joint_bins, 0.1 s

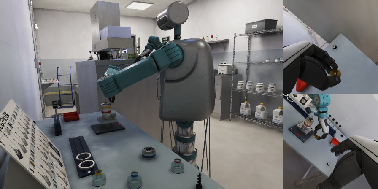R joints 67 69 -24 137 100 -89 21, 332 -228 348, 0 0 -100, 70 71 0, 96, tips 15 -12 123, 21 106 124, 4 106 125. L joints 67 28 -70 107 50 -69 28, 474 20 143, 0 0 -100, -71 71 -1, 14, tips 15 -31 124, 24 -61 126, 6 -60 125. Torso joints 364. Base. Camera -109 1109 393, 32 -93 -18, -95 -32 -3

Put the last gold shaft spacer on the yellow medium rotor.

128 128 128 128 128 128 128 255 128 128 128 128 128 128 128 128 128 131 141 135 139 138 123 125 1 128 128 128 128 128 128 128 128 128 128 128 128 128
